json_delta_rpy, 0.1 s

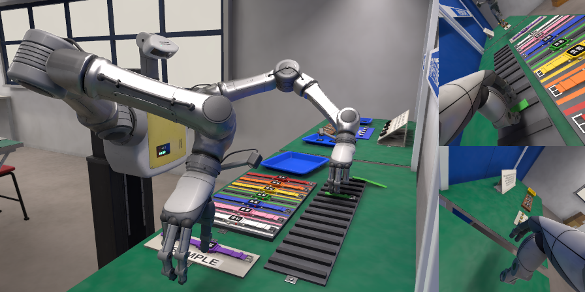R 554 -513 109, 0 0 -100, 0 -100 0, 77, tips 11 4 134, 26 98 136, 7 98 136, -11 43 71. L 673 163 31, 0 0 -100, -8 100 0, 29, tips 15 -28 134, 25 -73 136, 7 -73 135, -11 -44 71. Base. Camera 850 -956 444, -47 85 -24, 88 48 -1

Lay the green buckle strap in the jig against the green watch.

{"left": {"position": {"x": -0.7, "y": -1.7, "z": 0.2}}}
